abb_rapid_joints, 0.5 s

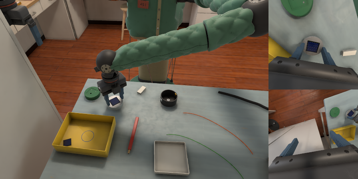R joints 120 64 -104 108 -74 98 -137, 700 -406 302, 0 0 -100, 0 100 0, 110. L joints 100 19 -108 103 -84 73 -55, 704 -88 33, 0 0 -100, -69 72 0, 58. Torso joints 559. Camera 1202 123 632, -68 -16 -71, -19 98 -4
T_ROB_R: MoveAbsJ [120.2,64.2,-104.5,108.1,-74.1,98.1,-136.7], vmax, fine, tool0;
T_ROB_R: g_MoveTo 110.0;
T_ROB_L: MoveAbsJ [100.0,18.8,-108.3,102.8,-84.4,73.2,-54.7], vmax, fine, tool0;
T_ROB_L: g_MoveTo 58.2;
Set_torso [559.3];

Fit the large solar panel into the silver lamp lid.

T_ROB_L: MoveAbsJ [102.6,19.5,-105.7,103.1,-81.3,76.3,-55.4], vmax, fine, tool0;
T_ROB_L: g_MoveTo 80.1;
